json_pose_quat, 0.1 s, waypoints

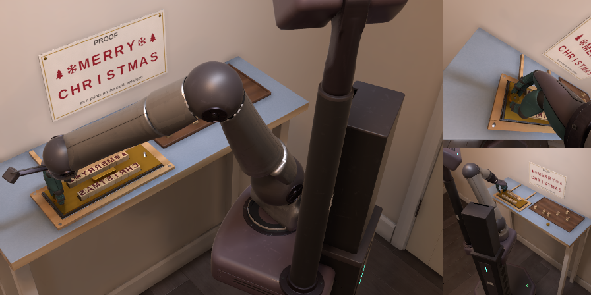R 518 176 33, 0 1 -100, 77 -63 0, 18, tips 14 29 124, 24 62 125, 7 62 125, -10 42 56, -22 42 51. Base. Camera -205 874 1013, 31 -68 -66, -90 -43 2
{"arm": {"position": [0.518, 0.176, 0.033], "rotation": [0.003, -0.904, -0.427, -0.003], "gripper": 0.018, "thumb": [0.014, 0.029, 0.124], "index": [0.024, 0.062, 0.125], "middle": [0.007, 0.062, 0.125], "ring": [-0.010, 0.042, 0.056], "little": [-0.022, 0.042, 0.051]}, "base": [0.000, 0.000, 0.000]}

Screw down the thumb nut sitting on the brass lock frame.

{"arm": {"rotation": [-0.002, -0.992, -0.125, 0.000], "gripper": 0.002, "thumb": [0.016, 0.045, 0.119], "index": [0.022, 0.054, 0.122], "middle": [0.006, 0.055, 0.122], "ring": [-0.011, 0.042, 0.056], "little": [-0.021, 0.041, 0.052]}}
